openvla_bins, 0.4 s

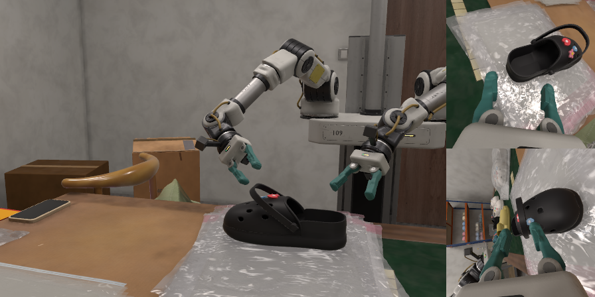R 58 51 970, 38 57 -73, -58 76 30, 30. L 274 86 915, -60 72 -35, -62 -14 77, 72. Camera 376, 0 -98 -18

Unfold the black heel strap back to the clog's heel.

138 147 108 128 130 128 107 128 128 128 128 128 128 255
